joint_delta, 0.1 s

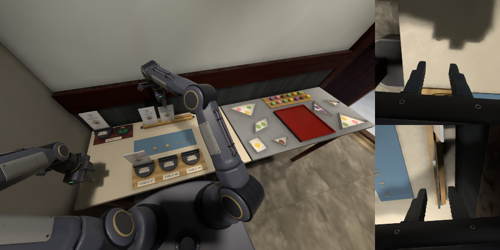R joints -21 65 6 39 -32 87 -61, 632 -31 197, 4 -15 -99, 100 0 4, 33. L joints 22 8 -3 123 -26 43 -98, 318 362 127, 0 0 -100, 100 -2 0, 36. Torso joints 525. Base. Camera 45 -18 727, 58 -16 -80, -26 -97 0

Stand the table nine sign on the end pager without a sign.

R501500500504500495502514 B500500500
